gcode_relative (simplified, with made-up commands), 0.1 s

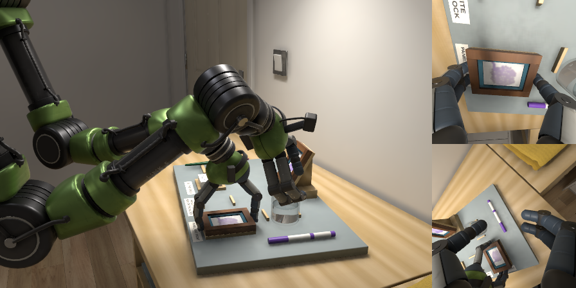R 641 -190 1021, 50 3 -87, -42 -86 -27, 54, tips 0 -36 133, 12 35 135, -12 35 135. L 547 -44 892, 0 1 -100, 100 -1 0, 99, tips 0 56 145, 12 -61 146, -12 -60 146. Base. Camera 384 -812 1310, 17 94 -30, 98 -18 -2

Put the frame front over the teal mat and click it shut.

T1 G91 G1 X0.0 Y0.0 Z0.0 A0.0 B0.0 C0.0 S53.8
T2 M100 (thumb) 0.0 3.1 0.0
T2 M100 (index) 0.0 -1.3 -1.0
T2 M100 (middle) 0.0 -1.2 -1.0
